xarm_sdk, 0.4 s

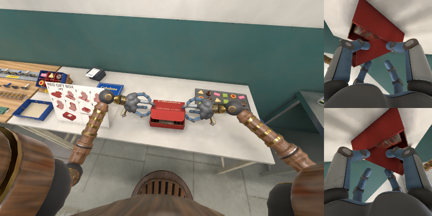R 591 -132 987, 30 74 -60, -20 66 72, 70, tips 0 -45 179, 44 0 179, 0 45 179, -45 0 179. L 597 141 986, 27 -75 -60, 22 65 -72, 70, tips 0 45 179, 44 -1 179, 0 -45 179, -45 0 179. Base. Head 5 55. Camera 107 5 1682, 57 5 -82, 9 -100 0
right.set_servo_cartesian([590.7, -132.4, 986.5, 129.6, 20.4, 173.8])
right.set_gripper_position(306)
right.move_thumb(0.0, -45.0, 179.0)
right.move_index(44.3, -0.2, 179.5)
right.move_middle(-0.3, 45.1, 178.7)
right.move_ring(-44.7, -0.1, 179.1)
left.set_servo_cartesian([596.8, 141.1, 986.5, -129.6, 20.2, -176.1])
left.set_gripper_position(306)
left.move_thumb(0.0, 45.0, 178.7)
left.move_index(44.5, -0.6, 179.0)
left.move_middle(-0.1, -45.0, 179.1)
left.move_ring(-44.8, 0.3, 178.8)
base.move(0.0, 0.0, 0.0)
head.move(4.9, 55.0)

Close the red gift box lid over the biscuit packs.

right.set_servo_cartesian([599.6, -151.7, 1017.7, 133.3, 16.2, 170.7])
right.set_gripper_position(304)
right.move_thumb(0.0, -44.2, 179.2)
right.move_index(44.5, 0.0, 179.7)
right.move_middle(-0.1, 44.6, 178.5)
right.move_ring(-44.7, 0.0, 179.0)
left.set_servo_cartesian([596.8, 141.3, 986.2, -129.7, 20.2, -176.2])
left.set_gripper_position(295)
left.move_index(44.3, -0.4, 179.1)
left.move_middle(1.0, -42.3, 178.3)
left.move_ring(-44.8, 0.3, 178.7)
base.move(-0.1, -0.1, 0.0)
head.move(4.9, 55.1)
